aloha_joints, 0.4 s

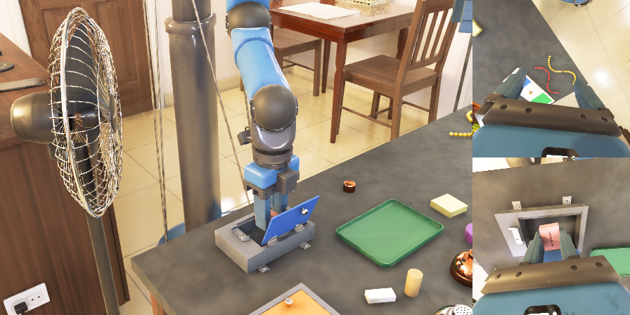R joints 71 3 83 0 -86 -36, 200 -562 49, 0 0 -100, 57 82 0, 32. L joints -27 37 77 0 -114 27, 574 -35 301, 0 0 -100, 0 100 0, 94. Torso joints 831. Base. Camera 300 -1257 571, -20 85 -49, 98 22 -2
[-0.470, 0.651, 1.339, 0.000, -1.991, 0.470, 1.00, 1.238, 0.046, 1.446, -0.001, -1.494, -0.629, 0.34, 0.831, 0.000, 0.000, 0.000]

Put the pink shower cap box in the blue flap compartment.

[-0.469, 0.651, 1.341, 0.000, -1.991, 0.470, 1.00, 1.237, 0.068, 1.329, -0.001, -1.397, -0.628, 0.24, 0.831, 0.000, 0.000, 0.000]
